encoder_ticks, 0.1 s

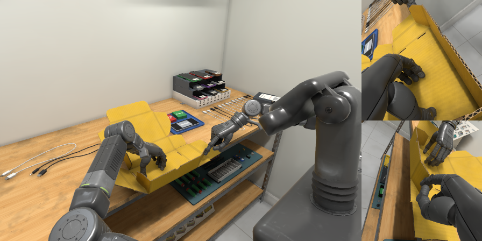R joints 105 70 -87 106 124 -52 -45, 502 -215 851, 8 23 -97, 33 91 24, 0, tips 32 78 95, 29 109 122, 5 40 64, -10 38 59, -22 37 55. L joints 97 27 -72 75 105 -76 -44, 582 47 837, 0 0 -100, 0 100 0, 58, tips 15 -10 124, 21 -82 125, 4 -84 125, -12 -84 122, -27 -82 111. Torso joints 133. Base. Camera 53 392 1384, 66 -59 -47, -66 -75 3
3238,2839,1054,3254,3463,1453,1541,0,32,78,95,29,109,122,5,40,64,-10,38,59,-22,37,55,3153,2352,1234,2904,3244,1187,1551,58,15,-10,124,21,-82,125,4,-84,125,-12,-84,122,-27,-82,111,133,0,0,2048

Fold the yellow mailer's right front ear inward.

3244,2769,1059,3200,3448,1455,1567,0,33,78,94,29,110,121,5,40,64,-10,38,59,-22,38,54,3149,2345,1217,2901,3228,1184,1554,63,15,-10,125,21,-88,126,4,-87,127,-12,-84,122,-28,-86,109,132,0,0,2048
